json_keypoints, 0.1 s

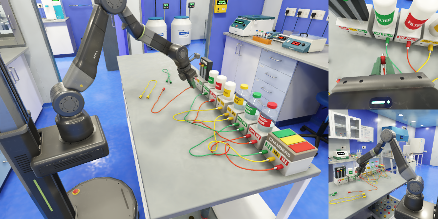R 694 -2 94, 46 4 -89, 7 -100 0, 13. Base. Camera 125 -812 547, 37 77 -53, 90 -44 -2
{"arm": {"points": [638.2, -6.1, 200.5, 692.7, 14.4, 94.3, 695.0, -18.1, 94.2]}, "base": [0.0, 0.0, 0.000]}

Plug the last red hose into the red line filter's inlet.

{"arm": {"points": [655.6, -33.9, 187.2, 713.0, -30.7, 81.4, 710.6, -50.5, 81.3]}, "base": [-0.1, 0.0, 0.000]}
